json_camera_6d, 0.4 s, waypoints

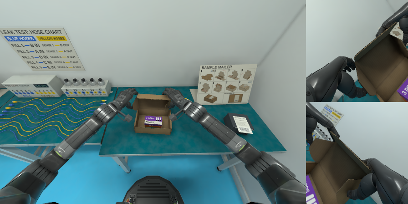R 84 -11 680, -26 17 95, -39 -92 6, 69, tips 18 4 125, 21 88 126, 4 88 125, -13 89 121, -27 89 109. L -114 -9 674, 24 15 96, -34 94 -6, 68, tips 19 -6 124, 20 -89 126, 4 -89 126, -13 -89 122, -27 -91 109. Base. Head 0 47. Camera 676, 0 -67 -74
{"right": {"position": [0.084, -0.011, 0.680], "rotation": [-0.881, 0.359, -0.309, -0.394, -0.917, 0.058], "gripper": 0.069, "thumb": [0.018, 0.004, 0.125], "index": [0.021, 0.088, 0.126], "middle": [0.004, 0.088, 0.125], "ring": [-0.013, 0.089, 0.121], "little": [-0.027, 0.089, 0.109]}, "left": {"position": [-0.114, -0.009, 0.674], "rotation": [0.909, 0.309, -0.278, -0.339, 0.939, -0.064], "gripper": 0.068, "thumb": [0.019, -0.006, 0.124], "index": [0.020, -0.089, 0.126], "middle": [0.004, -0.089, 0.126], "ring": [-0.013, -0.089, 0.122], "little": [-0.027, -0.091, 0.109]}, "base": [0.000, 0.000, 0.000], "head": [-0.001, 0.820]}

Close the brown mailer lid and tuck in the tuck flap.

{"right": {"position": [0.072, 0.000, 0.676], "rotation": [-0.794, 0.453, -0.404, -0.510, -0.859, 0.039], "gripper": 0.066, "thumb": [0.019, 0.007, 0.125], "index": [0.021, 0.088, 0.126], "middle": [0.004, 0.088, 0.125], "ring": [-0.013, 0.088, 0.121], "little": [-0.027, 0.090, 0.109]}, "left": {"position": [-0.099, 0.002, 0.671], "rotation": [0.830, 0.412, -0.377, -0.465, 0.883, -0.058], "gripper": 0.068, "thumb": [0.018, -0.006, 0.125], "index": [0.021, -0.089, 0.126], "middle": [0.004, -0.089, 0.125], "ring": [-0.013, -0.089, 0.122], "little": [-0.028, -0.091, 0.109]}, "base": [0.000, 0.000, 0.000], "head": [-0.001, 0.820]}
